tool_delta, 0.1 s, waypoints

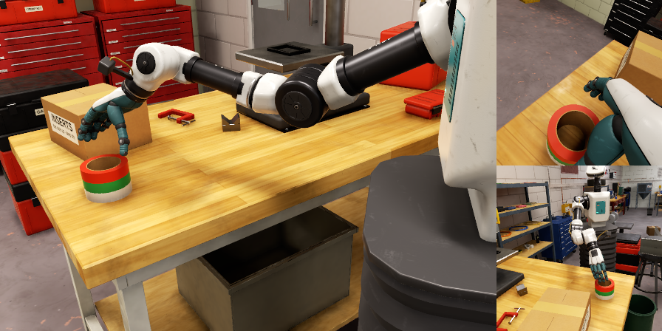R -331 371 908, -24 93 -28, -79 -2 61, 96, tips 15 -23 116, 21 118 117, 4 118 118, -13 119 114, -29 115 94. Camera 490, -2 43 90, 100 4 0

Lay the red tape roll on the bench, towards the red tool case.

R499517509496504505500t500500500i500499500m500500500r500500500l500500500
